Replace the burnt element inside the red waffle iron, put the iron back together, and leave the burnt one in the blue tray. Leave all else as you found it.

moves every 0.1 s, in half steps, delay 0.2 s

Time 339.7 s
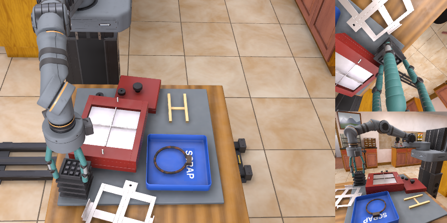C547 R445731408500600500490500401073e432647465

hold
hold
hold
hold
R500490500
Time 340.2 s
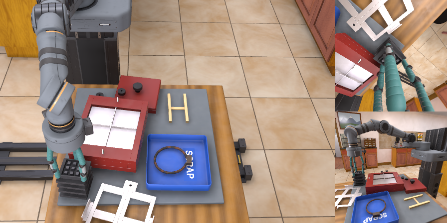C547 R445731409500600500490500401069e432647465

R501476504
R512460519e497468520
R522452541e499450532
R536466567499500502500e504442549
R545484583499500502500
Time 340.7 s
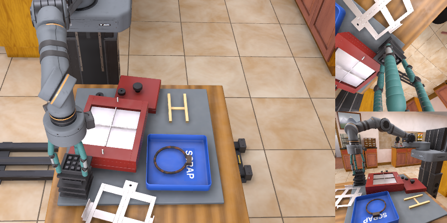C547 R447724413500600499490499401069e431640469

R549496592499500502500
R549496590501500502500
R551496589501500502500
R551496589499500502500
R551496591
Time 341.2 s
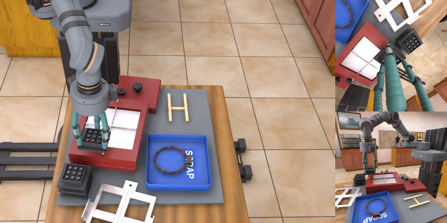C547 R460722436497600497489496401069e435626485

R549496590501500502500
R549498590501500504500
R548502586499500504500
R538518568
R525534545
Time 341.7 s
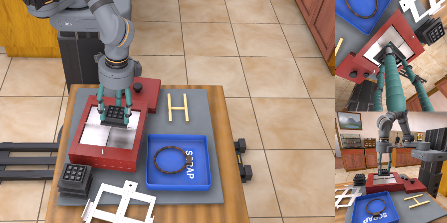C547 R473722461494600494489494401069e442619500

R511538522
R502532508
R501520502
R501510502
R500504500
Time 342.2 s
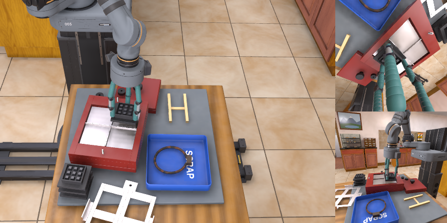C547 R477731467494600495489494401069e445622501

hold
hold
hold
hold
R500502500
R502504499
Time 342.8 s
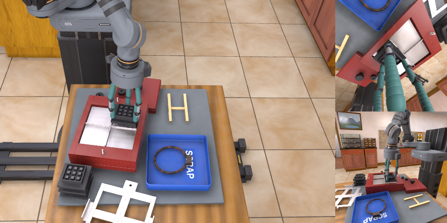C547 R477731467494600495489494401069e446623501

R505508503500502500500
R506510505e504510501
R501512502505500494500e490514495
R494512495509500489500
R494512495507500490500
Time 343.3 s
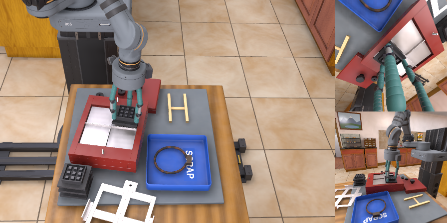C547 R478734467495600496489495401069e446625501

R495510497505500494500
R500504500501500498500
hold
hold
hold
